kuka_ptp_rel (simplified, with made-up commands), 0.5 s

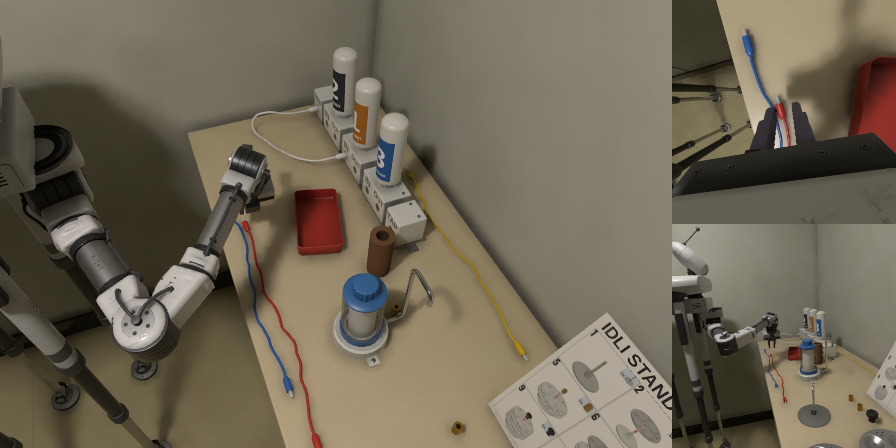R joints 78 82 -82 129 102 -85 -37, 597 -8 73, -1 36 -93, 100 -1 -2, 23. Torso joints 630. Base. Camera 487 -820 968, 25 59 -77, 93 -37 2

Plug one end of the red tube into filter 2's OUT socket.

PTP_REL {A1 -3.38, A2 -3.06, A3 -7.27, A4 1.37, A5 -7.09, A6 3.67, A7 0.18}
GRIP(23.2)
